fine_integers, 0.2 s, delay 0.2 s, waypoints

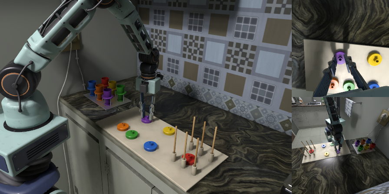R 457 -223 44, 0 1 -100, 1 -100 -1, 30. Base. Camera -378 -642 560, 81 41 -42, 46 -89 2
45716,-22348,4427,-31350,-111,55,2974,0,0,0

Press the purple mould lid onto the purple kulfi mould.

45698,-22353,4451,-31344,-200,17,977,-27,-3,0
